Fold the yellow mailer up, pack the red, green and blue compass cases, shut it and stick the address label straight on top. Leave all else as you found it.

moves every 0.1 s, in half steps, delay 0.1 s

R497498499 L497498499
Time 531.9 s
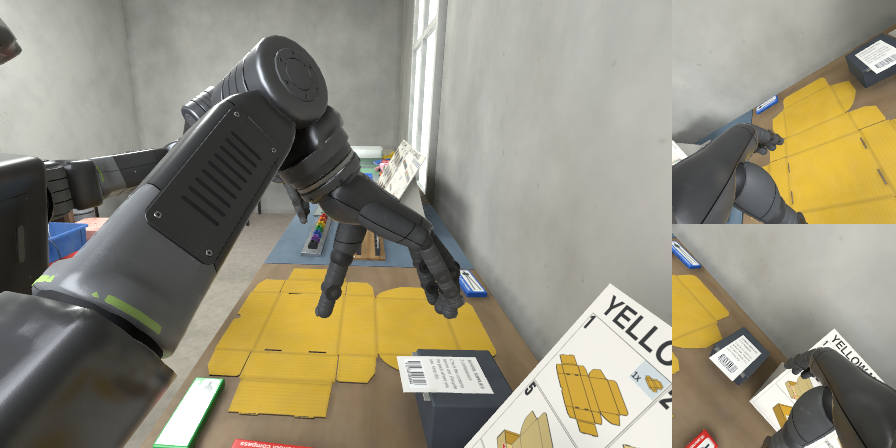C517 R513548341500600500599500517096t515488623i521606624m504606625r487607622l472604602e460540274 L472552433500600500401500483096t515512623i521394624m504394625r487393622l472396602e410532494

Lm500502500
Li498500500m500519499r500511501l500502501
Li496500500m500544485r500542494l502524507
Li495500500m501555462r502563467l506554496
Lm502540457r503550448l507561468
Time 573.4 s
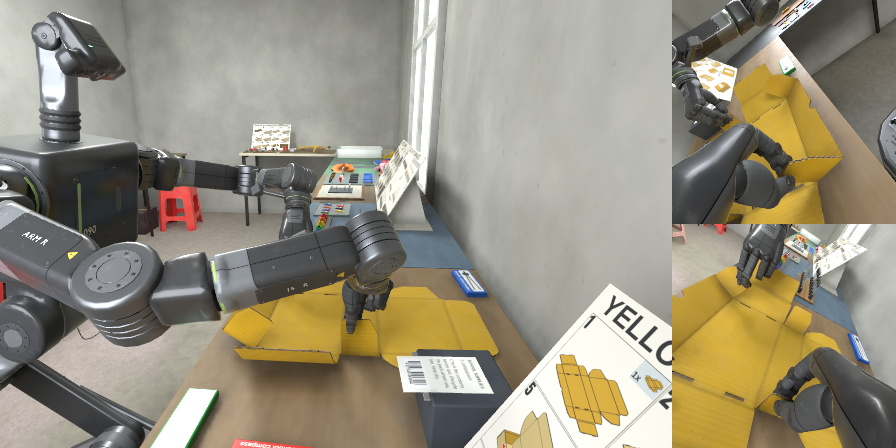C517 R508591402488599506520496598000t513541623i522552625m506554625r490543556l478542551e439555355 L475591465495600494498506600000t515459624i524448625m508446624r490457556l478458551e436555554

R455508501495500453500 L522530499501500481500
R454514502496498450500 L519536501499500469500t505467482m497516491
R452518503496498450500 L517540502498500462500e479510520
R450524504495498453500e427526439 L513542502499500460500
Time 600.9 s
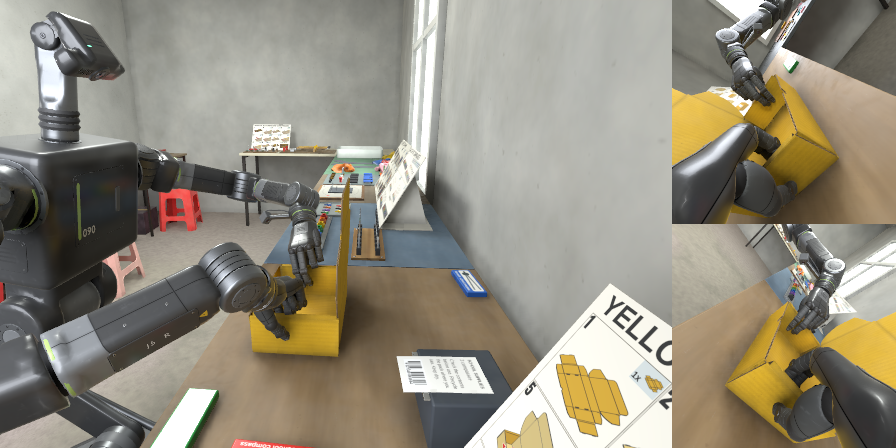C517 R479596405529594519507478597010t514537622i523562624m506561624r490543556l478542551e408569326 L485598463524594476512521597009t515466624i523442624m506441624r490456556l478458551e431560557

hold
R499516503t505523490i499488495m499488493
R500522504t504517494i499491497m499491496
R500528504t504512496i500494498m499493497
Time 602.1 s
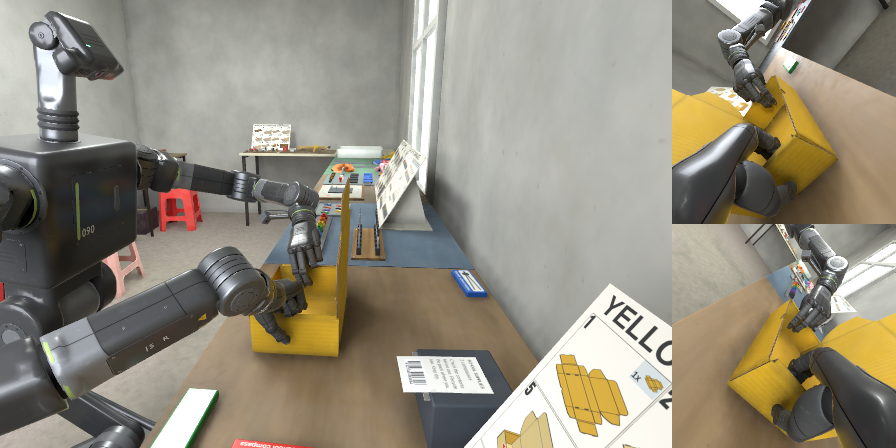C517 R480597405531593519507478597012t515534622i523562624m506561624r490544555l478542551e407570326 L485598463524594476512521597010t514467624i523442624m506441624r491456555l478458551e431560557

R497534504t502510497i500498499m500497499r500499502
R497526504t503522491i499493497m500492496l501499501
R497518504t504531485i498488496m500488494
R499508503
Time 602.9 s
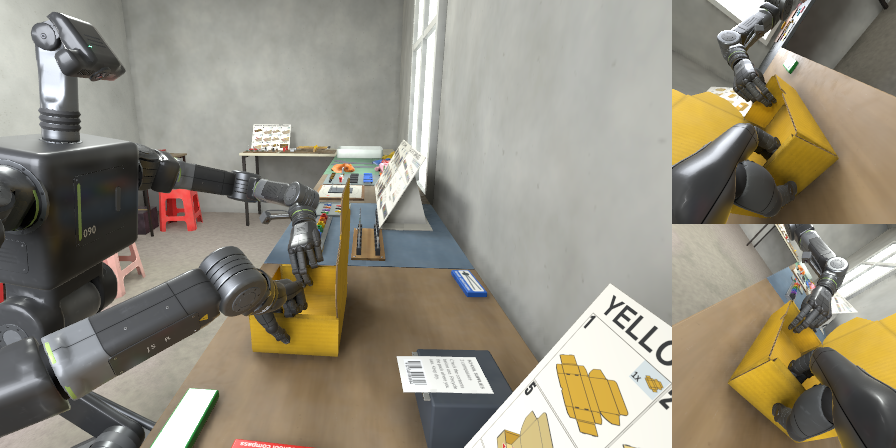C517 R480597405529593521506476597007t514536623i523558623m507558623r490544556l478541552e407570326 L485598463525594476512521597010t514467624i523442624m506441624r490456555l478458551e431560557

R497498495533492498500r500499499
R498498496532492497500m498486493
R501498497528494497500t504530485i497486494m498485492e487522505
R500498500
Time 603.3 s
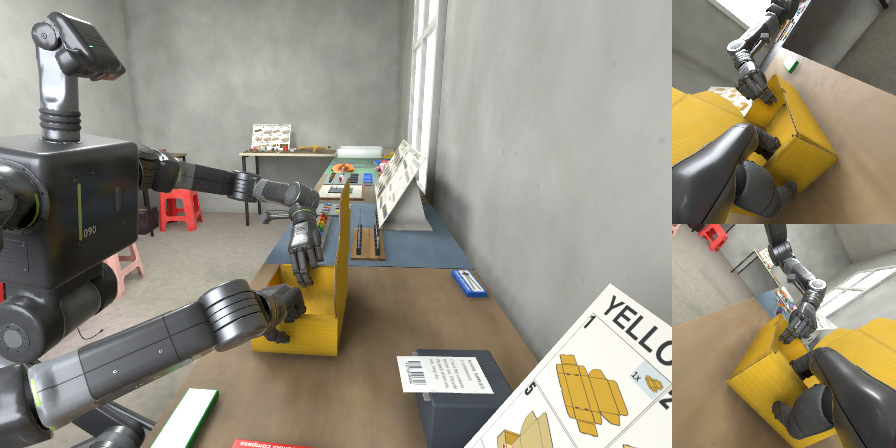C517 R479597405529587541500457590006t515538622i524559624m508559625r490543557l478542551e402576326 L486598463525594476512521597010t515467623i523442624m506441624r490456555l478458551e430560557

Lt501495499
R498496505496500502500t505528486i498484493m497484490
R497496506488502502500 Lt501495500
R498496508483504502500
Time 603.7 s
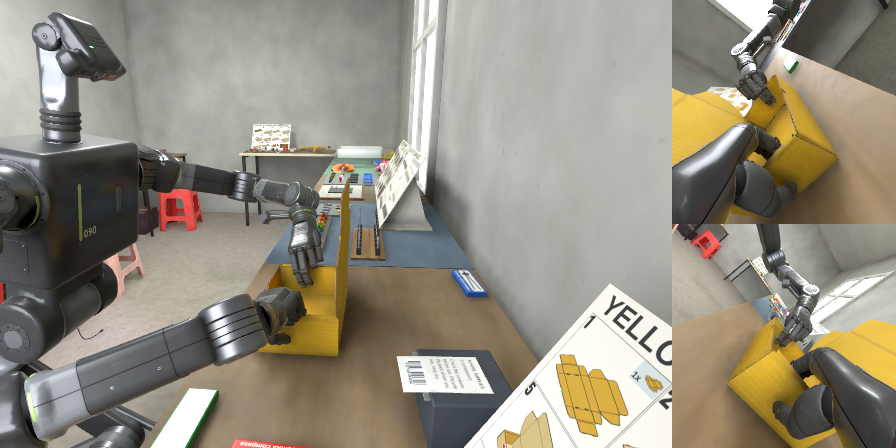C517 R480597404529585544499454589006t515539622i523559624m508559625r490543556l478542551e402576326 L486598463525594476512521597010t515467623i523442624m506441624r490456555l478458551e431560557

R498496508483504502500
R499496507481504503500
R498498510480506504500
R498498510480506504500
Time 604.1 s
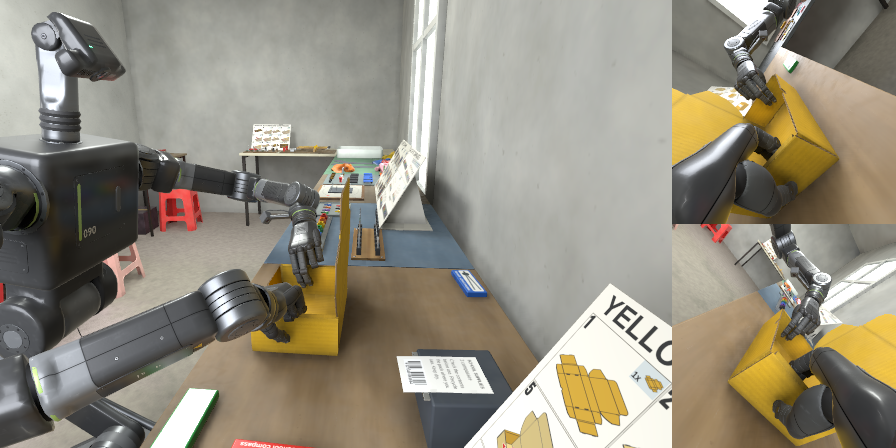C517 R480597404529590531503466594004t515540622i524558624m508559624r490542555l478542551e404572325 L486598463524594477512521597010t515467624i523442624m506441624r490456555l478458551e431560557

R497500511481504503500
R498500508486502503500 Lt501494498
Rt504528486i497484493m497482490
hold
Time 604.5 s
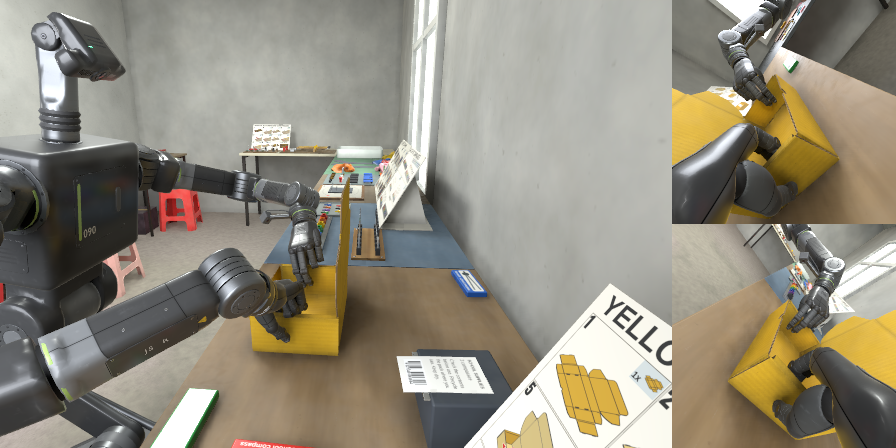C517 R480597405529594519508477597004t516540622i524558624m508558624r490542553l478542551e407569325 L486598463524594477512521597010t515467624i523442624m506441624r490456556l478458551e431560557

hold
R497504504t504528487i497487495m496485493
R497510504t503522491i498490496m496488494
R497518504t503518493i498493497m497490495
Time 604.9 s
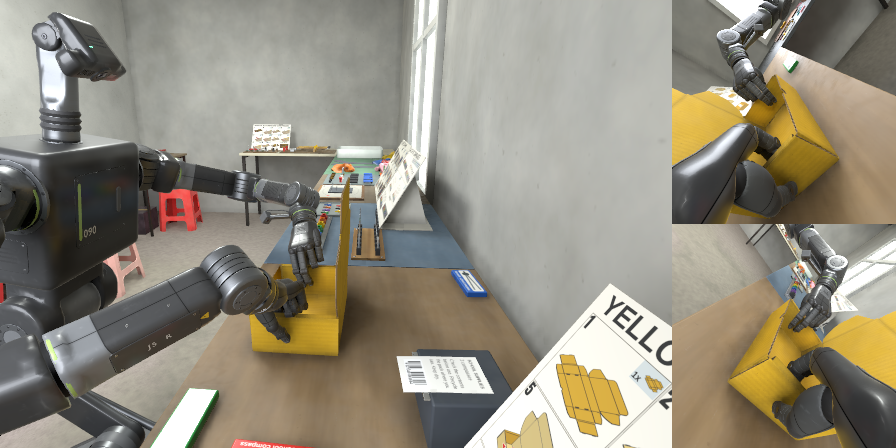C517 R480597405529594518508479597003t515538623i523556624m509557624r490543555l478542551e408569326 L486598463524594477512521597010t515467624i523442624m506441624r490456556l478458551e431560557

R498526505t503515495i499494498m498492496 Lt501494498
R498530505t502515495i499496499m499494498
R497534504t502513496i499497499m499495498
Rt501512496 Lt502493498
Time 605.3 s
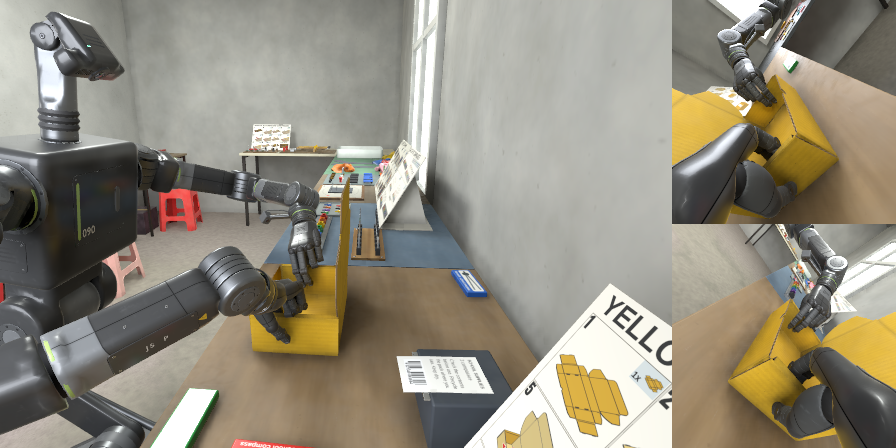C517 R480597405530594519507478597005t515537623i523556624m506557624r490543555l478542551e407569326 L485598463524594477512521597010t514467623i523442624m506441624r490456556l478458551e431560557

R497534504498498505500i500498499m499496498
Rt501511497
Rt502510497
hold
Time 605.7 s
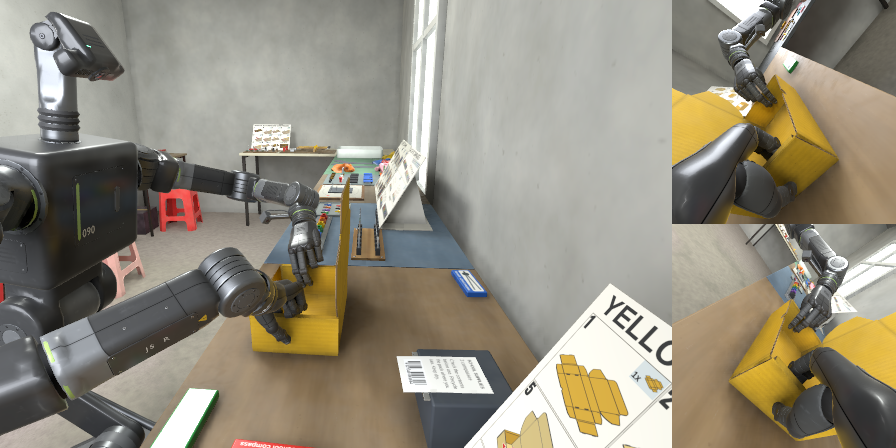C517 R480597405530594519507478597005t514537623i523557624m506557624r490543556l478542551e407569326 L485598463524594477512521597010t514467623i523442624m506441624r490456556l478458551e431560557

Ri499498500m500496499
Rt501508498i500499500m500497499
R497534504t500503500m500499500 Lt502492499
R497536504t500499500i500500499m500501500
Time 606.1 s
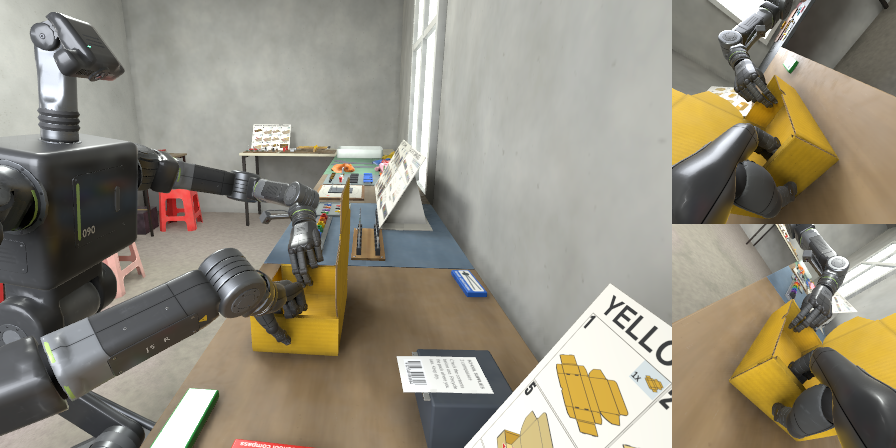C517 R480598405530593519507478597006t514537623i523557624m506557625r490543556l478542551e407569326 L485598463524594477512521597010t514467623i523442624m506441624r490456556l478458551e431560557

Ri500502500m500502500
R498536501t500500499r500500501 Lt503492498r500500499
Ri500501500
Ri500499500
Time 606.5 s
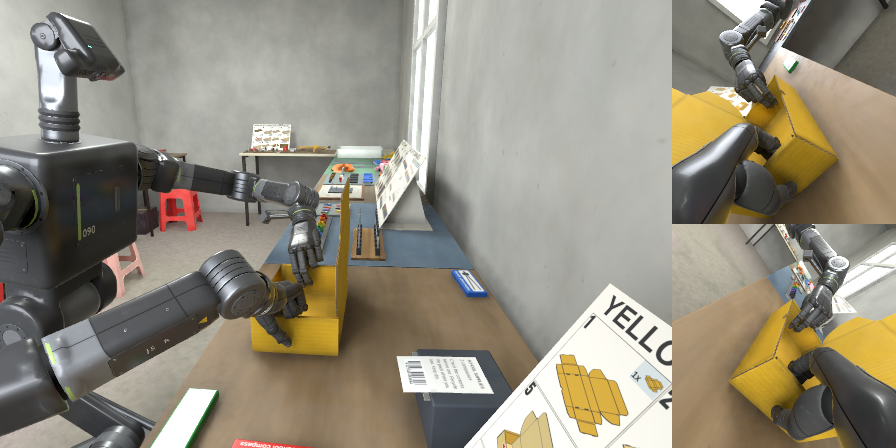C517 R480598406531593519506478597011t514533624i523558624m506559624r490543554l478542551e407570326 L485598463524594477512521597010t514466624i523442624m506441624r490456556l478458551e431560557

Rt501503500
hold
Rt501501500i500502500m500503500r500500502 Lt503495497i500498500m500498500
R497530499t501493500i500510501m500510501r500499503l500498503 L499504498t503502498i500491500m500492500r500501501l500501502
R496524497t501484499i500516501m500515500r499498509l500499503 L501502497t504510499i500485501m500485501r500503506l500501503
R496518497t501478499i500520501m500518500r499497512l501498506 L501500497t503518500i500481501m500482501r500503509l501502506
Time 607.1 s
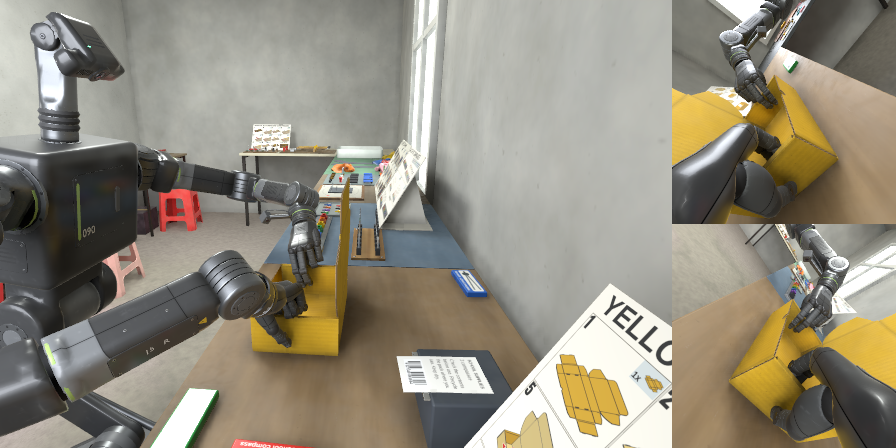C517 R480598406531593519506478597015t514532624i523561624m506563625r490543555l478542551e407570326 L485598463524594477512521597013t515467623i523439624m506439624r490456556l478458551e431560557

R497512499t500479500i500520500m500519500r499498513l501499503 L501498497t501523501i500482501m500483501r500502507l500501504
R498508501t500482500i500519500m500518500 L500496500t498515501r500501506l500500502
R499504503t500487501i500514500m500514500r500501510l500500502 L500496500500498500500t497507501m500494500r500501507l500500502
R499500503r500502509 L500496500r500500507
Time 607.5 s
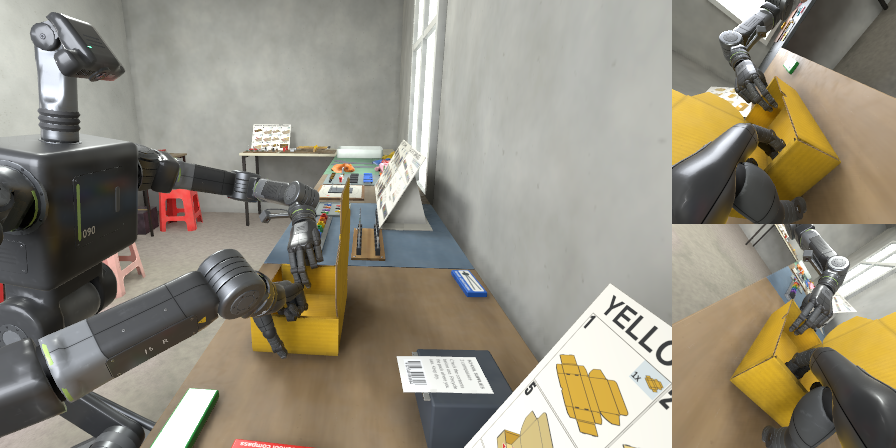C517 R480598405530594519507478597065t515507624i523586625m506586625r490539564l478540556e407569325 L485597463524594477512521597057t517489624i523417626m506418625r490460564l478460556e431560557

R499490503r500502508 L499490498
R497460504l500500502 L499462498r500500504l501500501
R499426503r500502503e519466497 L496428497r500499500
R499410485497500504500r500500498l501500501 L488404504501498502500r500499497l500500501
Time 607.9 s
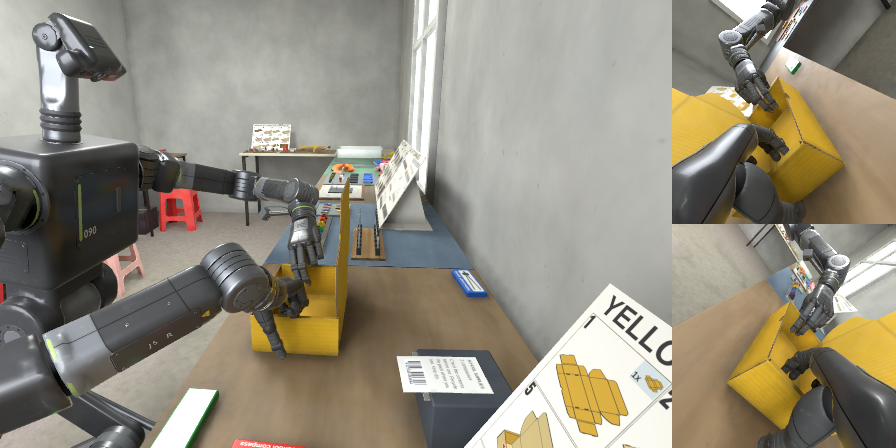C517 R480594405528594519507479597080t515499625i523594625m506594625r490541573l478540558e408568326 L485594462524594477511521597060t515491624i523416626m506416625r490460571l478460558e431559557

R497420461497502506500r500499495 L473402514501492506500e497452515
R499454421494502510500l501499500 L449416536500484513500r500500498l500501501e469452539
R504490387490502515500r500500496 L423432556500478518500r500500498e441456556
R507516372488502520500r500500498 L410442566501474522500
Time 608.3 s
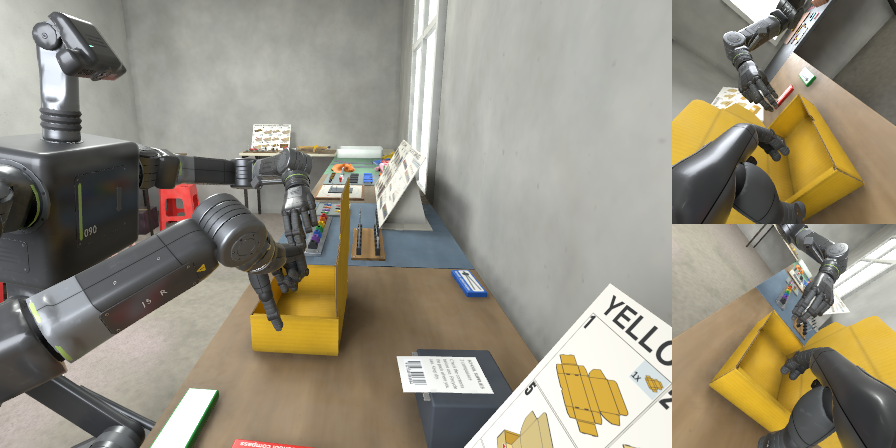C517 R480579397524596516509482598080t515499625i523594625m506594625r490541570l479539559e409559323 L480575466521595479505521598060t515491624i523416626m506415625r490459568l478461559e429549561

R511526372488502520500r500500498 L409442568501472524500
R512534374489502517500r500500498 L411444567501472524500r500501499
R516536372487504518500r500500498 L414448564501474522500
R519538373487504518500 L445468541500484513500
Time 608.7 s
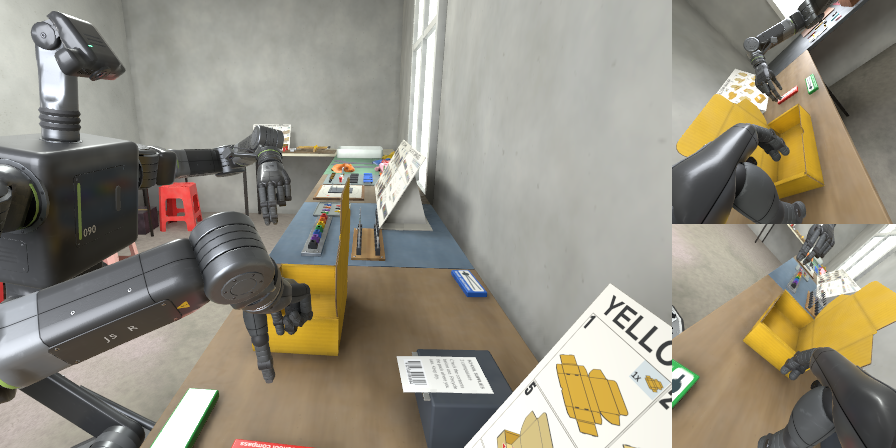C517 R481584369511599508512490599080t515499625i523594625m506594625r490541567l479539559e405557320 L461563480510598483482519596060t515491624i523416626m506415625r490459566l479461559e412541574

R521536382487502518500 L479488516501494506500
R515524426
R507510474 L502500499
hold
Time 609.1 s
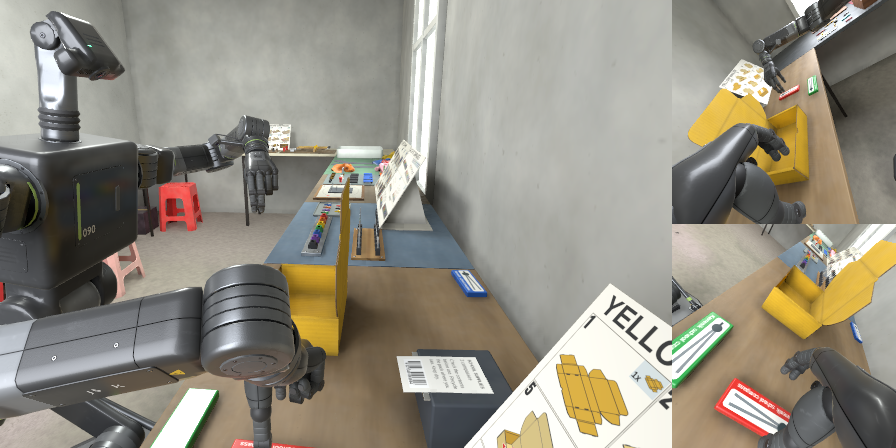C517 R484591346500600502514498599080t515499625i523594625m506594625r490541566l479539559e409555322 L454559486505599484474517595060t515491624i523416626m506416625r490460566l479461559e405538577

hold
hold
R500500500
L499500503
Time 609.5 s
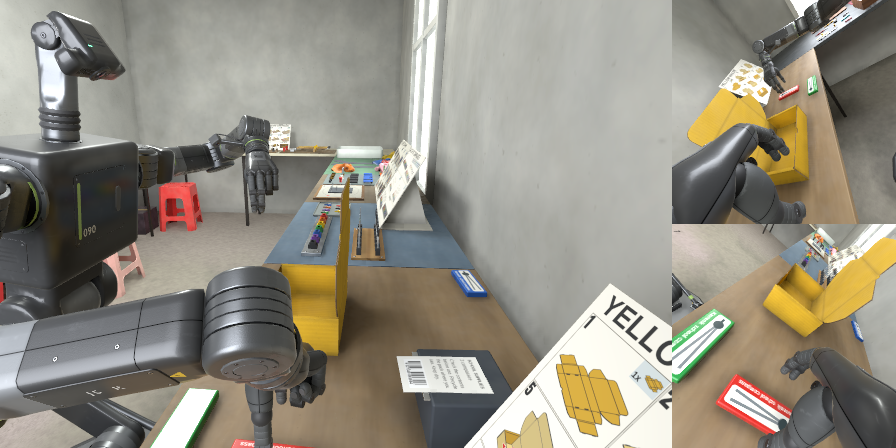C517 R484591346500600501514499599080t515499625i523594625m506594625r490541566l479539559e409555322 L454559486505599484474517595060t515491624i523416626m506416625r490460566l479461559e405538577

L497498504
hold
hold
hold
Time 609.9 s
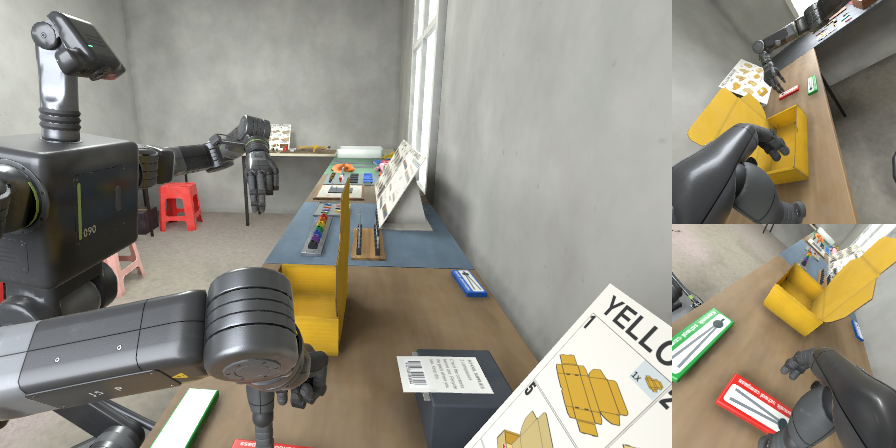C517 R484591346500600501514499599080t515499625i523594625m506594625r490541566l479539559e409555322 L454559486505599484474517595060t515491624i523416626m506416625r490460566l479461559e404538577

R500522500t500502500i500497500m500497500
R498548501t500504500i500495500m500495500e498512501
R498560501t500504500i500495500m500495500e496516502
R498554501t500504500i500495500m500495500
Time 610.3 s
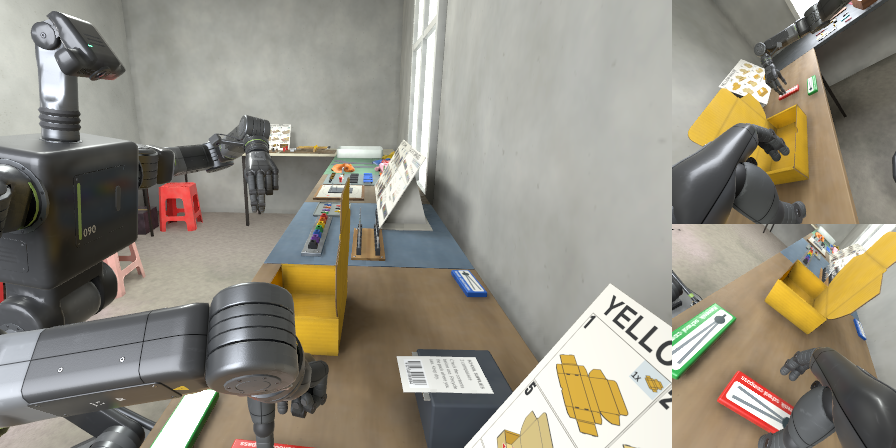C517 R485596346500600501514499599076t515501625i523591625m506592625r490541566l479539559e409557322 L454559486505599484474517595060t515491624i523416626m506416625r490460566l479461559e404538577

R499532503t500504500i500495500m500495500
R498510501t500504500i500495500m500495500
Rt500504500i500495500m500495500
Rt500504500i500495500m500495500
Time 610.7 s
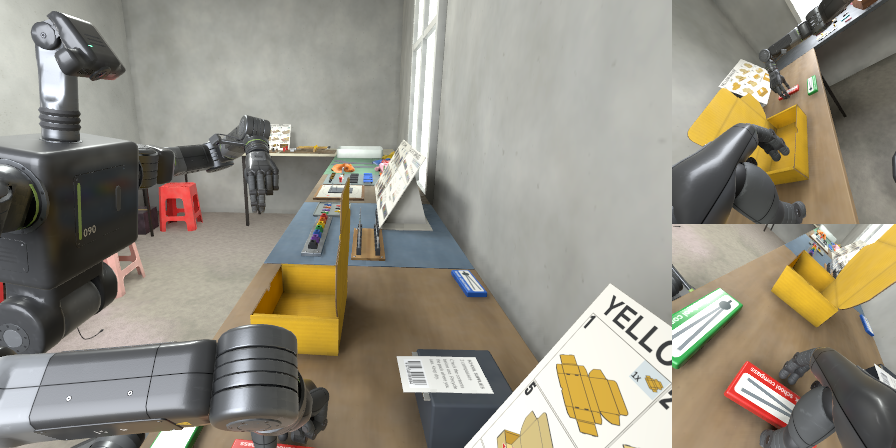C517 R485604346500600501514499599065t515505625i523585625m506585625r490541566l479539559e409559322 L454559486505599484474517595060t515491624i523416626m506416625r490460566l479461559e404538577

Rt500504500i500495500m500495500
Rt500504500i500495500m500495500
Rt500504500i500495500m500495500
Rt500504500i500495500m500495500
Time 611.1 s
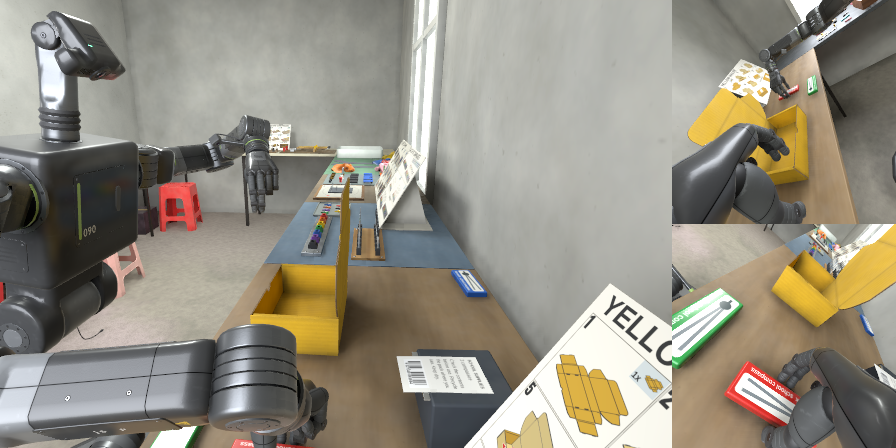C517 R485604346500600500514500599055t515509625i523579625m506579625r490541566l479539559e409559322 L454559486505599484474517595060t515491624i523416626m506416625r490460566l479461559e404538577

Rt500505500i500495500m500495500
Rt500505500i500495500m500495500
Rt500505500i500495500m500496500
Ri500499500m500499500
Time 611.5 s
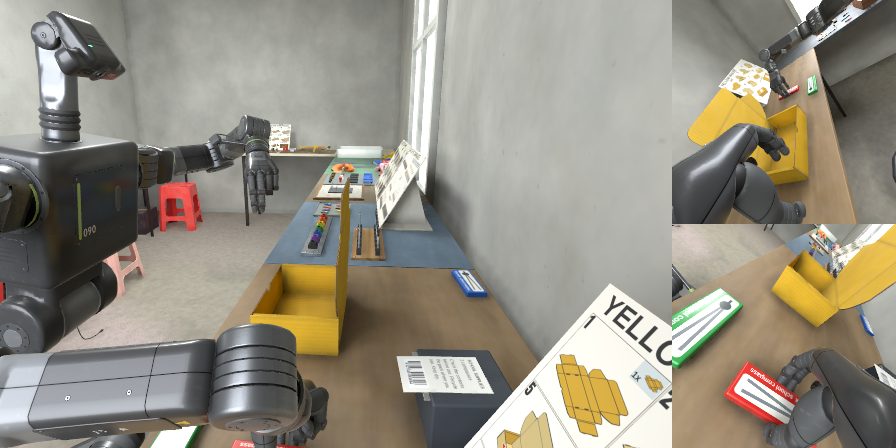C517 R485604346500600500514500599046t515512625i523573626m506573625r490541566l479539559e409559322 L454559486505599484474517595060t515491624i523416626m506416625r490460566l479461559e404538577

Rt500514499i500495499m500496499r500500498l500501498
R498500501t501523496i499491498m500492497r500500497l500500497
Rt502524495i499489497m500490496r500500497l501500497
Rt502525495i499487497m500487496r500500497l501501498
Rr500500497l501501498
Rt502525495r500500497l500500498
R498472501r500500497l500500498
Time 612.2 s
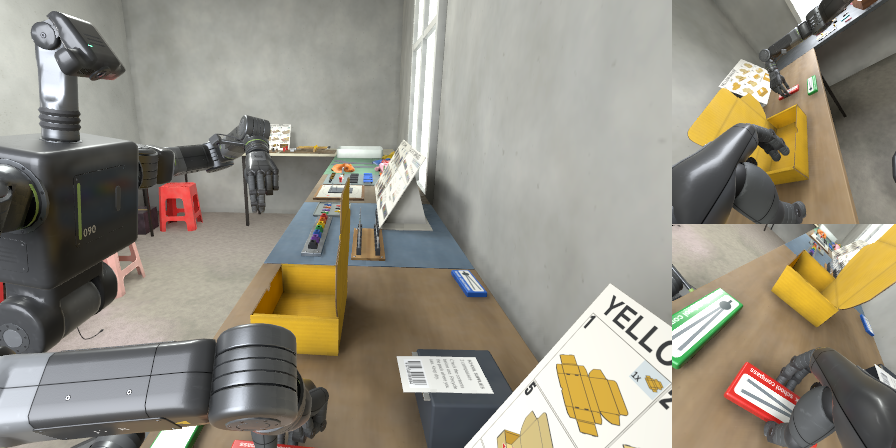C517 R485604346500600500514500599043t515515624i524572625m506572625r490540562l479540555e409559322 L454559486505599484474517595060t515491624i523416626m506416625r490460566l479461559e404538577

R498424501500500500500
R498392508500504500500r500501497l500501498
R493394524500510500500
R486418546500524500500
